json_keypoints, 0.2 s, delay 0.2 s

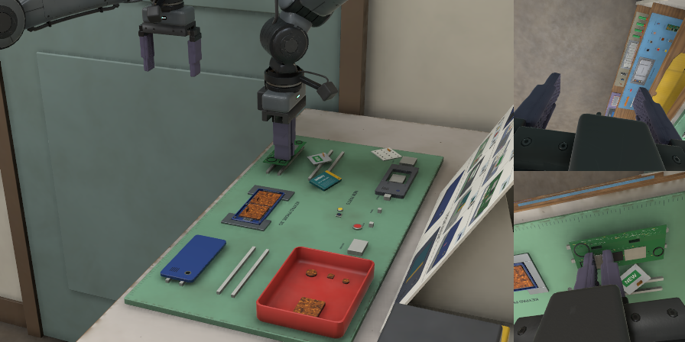R 325 -277 42, 1 0 -100, 100 -1 1, 10. L 463 17 126, 0 0 -100, 0 -100 0, 94. Base. Camera -965 -754 661, 83 34 -43, 37 -93 -2
{"right": {"points": [324.6, -277.4, 161.9, 310.3, -277.1, 41.8, 340.4, -277.4, 42.0]}, "left": {"points": [463.0, 16.7, 246.4, 463.0, -40.3, 126.4, 463.0, 73.7, 126.4]}, "base": [0.0, 0.0, 0.000]}

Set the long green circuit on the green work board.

{"right": {"points": [325.0, -277.8, 154.9, 311.8, -277.4, 34.9, 339.6, -277.9, 35.0]}, "base": [-0.1, -0.1, 0.000]}
